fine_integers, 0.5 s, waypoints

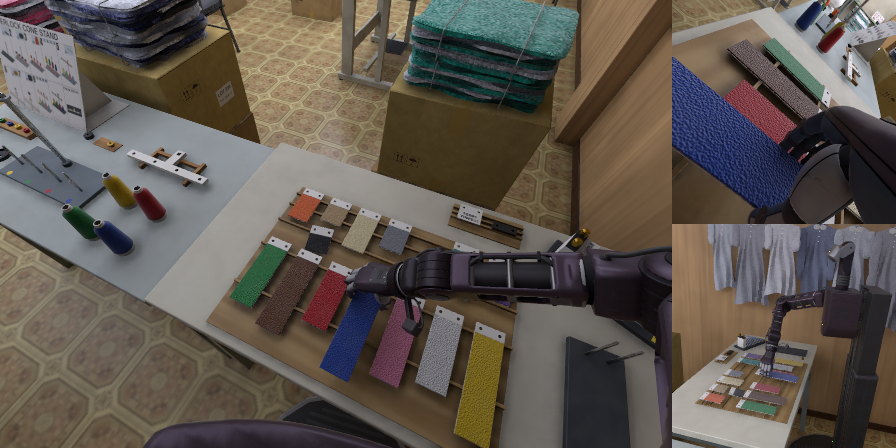R 370 19 836, 0 0 -100, 19 98 0, 54, tips 13 6 105, 18 72 105, 3 73 105, -11 73 102, -23 70 92. Base. Head 15 54. Camera 122 17 1438, 56 15 -81, 26 -96 0
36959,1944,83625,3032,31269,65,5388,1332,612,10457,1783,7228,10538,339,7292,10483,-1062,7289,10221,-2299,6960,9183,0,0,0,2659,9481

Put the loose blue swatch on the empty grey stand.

36966,1900,95233,3041,31295,70,3940,1312,1704,10464,1774,6547,10535,341,6997,10438,-1046,6998,10222,-2308,7033,9135,-13,-23,-2,2659,9481
